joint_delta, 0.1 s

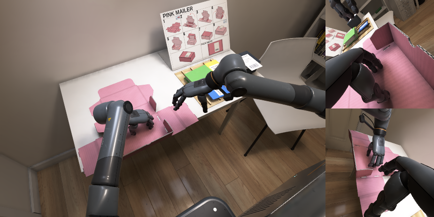R joints 25 49 -37 127 55 -67 12, 486 -69 923, -6 7 -100, 63 77 1, 96, tips 17 -12 122, 29 103 124, 6 107 125, -18 107 121. L joints 29 33 -30 88 73 -75 -57, 559 119 799, 1 -1 -100, -6 100 -1, 57, tips 14 -9 123, 27 -82 125, 6 -82 125, -16 -83 121. Torso joints 660. Base. Camera 167 225 1501, 52 -28 -81, -48 -88 0

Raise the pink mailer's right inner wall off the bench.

R467534520509556551382500t500500501i500502499m500500500r500500500 L495494499478505510483498t502498501i500501499m500500500r500500500 T499 B500500500
